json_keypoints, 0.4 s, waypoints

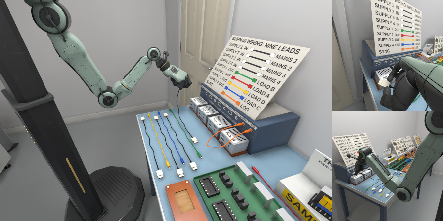R 543 -319 146, 36 4 -93, 11 -99 1, 7, tips 22 37 129, 24 74 131, 8 54 75, -13 51 67. Base. Camera -209 -826 547, 64 55 -53, 63 -77 -4
{"arm": {"points": [500.4, -323.0, 257.7, 541.7, -305.1, 145.7, 544.8, -332.3, 145.8], "thumb": [22.1, 37.2, 128.5], "index": [23.7, 73.6, 131.2], "middle": [8.4, 53.7, 75.3], "ring": [-13.4, 51.4, 66.9]}, "base": [0.0, 0.0, 0.000]}

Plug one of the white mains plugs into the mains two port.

{"arm": {"points": [482.7, -381.9, 269.5, 526.4, -382.8, 157.3, 521.4, -402.2, 157.3], "thumb": [25.0, 60.1, 116.4], "index": [28.7, 51.4, 117.5], "middle": [8.4, 53.7, 75.2], "ring": [-13.4, 51.4, 66.8]}, "base": [0.1, 0.0, 0.000]}
